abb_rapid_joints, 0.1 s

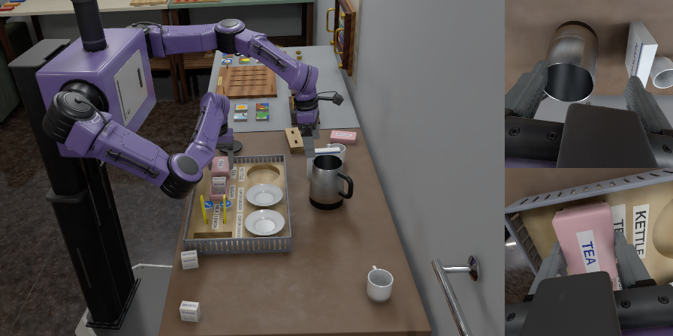R joints 54 2 95 96 -85 -120 34, 328 108 66, 0 0 -100, 99 12 0, 57. L joints 92 16 81 66 -63 -93 -107, 622 59 182, 14 -1 -99, 9 100 0, 94. Torso joints 764. Base. Camera 651 -1191 937, -14 82 -56, 99 13 -5
T_ROB_R: MoveAbsJ [54.0,1.6,95.4,95.9,-85.0,-119.7,33.8], vmax, fine, tool0;
T_ROB_R: g_MoveTo 56.7;
T_ROB_L: MoveAbsJ [91.8,15.9,81.4,66.1,-63.2,-92.9,-106.5], vmax, fine, tool0;
T_ROB_L: g_MoveTo 94.0;
Set_torso [764.0];
Set_base [0.0,0.0,0.0];

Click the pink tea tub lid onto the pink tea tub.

T_ROB_R: MoveAbsJ [55.3,1.7,95.3,97.0,-83.0,-121.0,35.8], vmax, fine, tool0;
T_ROB_R: g_MoveTo 48.0;
T_ROB_L: MoveAbsJ [92.0,15.9,81.4,66.3,-63.1,-93.0,-106.3], vmax, fine, tool0;
Set_base [0.2,0.0,0.0];
